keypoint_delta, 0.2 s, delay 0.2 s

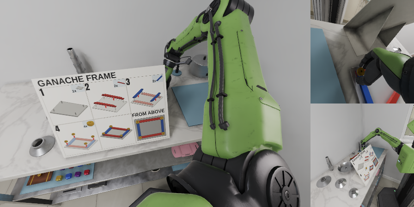R 45 455 500, 3 100 7, -66 7 -75, 35, tips 15 21 124, 23 70 125, 6 71 125, -10 40 66. Base. Head -38 48. Camera 492, 0 74 67, 100 0 0

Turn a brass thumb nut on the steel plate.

R501500502494501505503500487t500501500i500502500m500500500r500500500 B500500500
